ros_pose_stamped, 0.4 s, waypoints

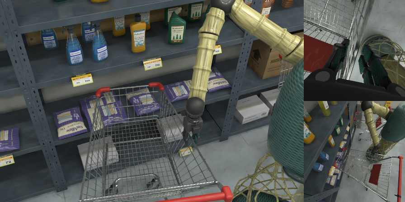R 526 110 379, 0 0 -100, -77 -64 -1, 36. Camera 270 1186 1677, 29 -66 -69, -91 -41 1
pose: {position: {x: 0.5263, y: 0.1104, z: 0.3793}, orientation: {x: -0.905, y: 0.424, z: -0.002, w: 0.002}}
gripper: {position: 0.0357}

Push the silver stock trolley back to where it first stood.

pose: {position: {x: 0.5263, y: 0.1110, z: 0.3788}, orientation: {x: -0.905, y: 0.424, z: -0.002, w: 0.002}}
gripper: {position: 0.0000}
